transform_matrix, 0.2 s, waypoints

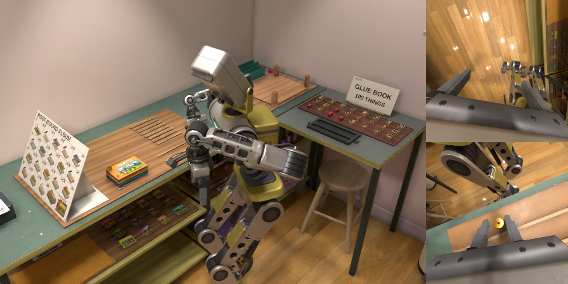R 102 -343 46, -17 47 -87, 94 35 0, 34. L 272 378 329, 0 0 -100, 0 -100 0, 110. Base. Camera 483 1423 1185, -20 -82 -54, -97 25 -1
right matrix: -0.301 0.938 -0.173 0.102 0.813 0.347 0.467 -0.343 0.498 -0.001 -0.867 0.046; gripper: 0.034
left matrix: 1.000 0.001 0.001 0.272 0.001 -1.000 0.000 0.378 0.001 0.000 -1.000 0.329; gripper: 0.110
base: 0.000 0.000 0.000

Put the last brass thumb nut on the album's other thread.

right matrix: -0.300 0.938 -0.174 0.103 0.814 0.347 0.466 -0.343 0.497 -0.001 -0.867 0.043
